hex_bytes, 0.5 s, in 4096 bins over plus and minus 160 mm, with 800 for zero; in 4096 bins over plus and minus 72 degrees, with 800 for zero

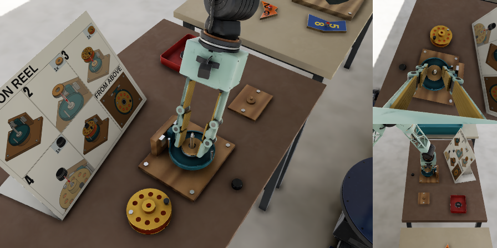R 20 678 521, -22 90 -38, -87 0 50, 48. Camera 760, 1 76 65, 100 -1 0

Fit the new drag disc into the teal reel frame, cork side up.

7EC802829800800800A7B
